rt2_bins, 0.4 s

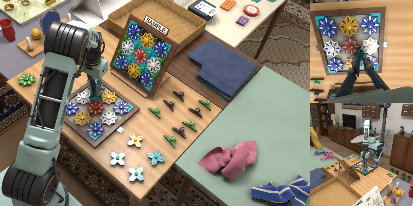R 487 273 72, 0 1 -100, -21 98 0, 13. Base. Camera -65 -393 1142, 50 33 -80, 65 -76 9

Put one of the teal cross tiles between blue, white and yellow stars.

0 129 128 123 128 128 128 240 128 128 128
